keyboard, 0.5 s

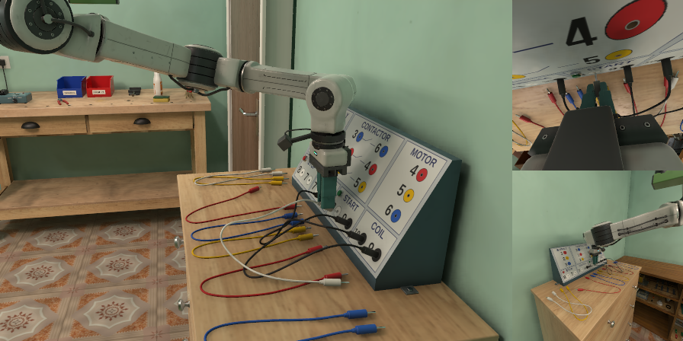R 152 371 862, 4 100 1, 19 0 -98, 11. Base. Camera 451, 0 33 94, 100 -1 0

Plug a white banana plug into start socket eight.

> d22 f12 w4 x11
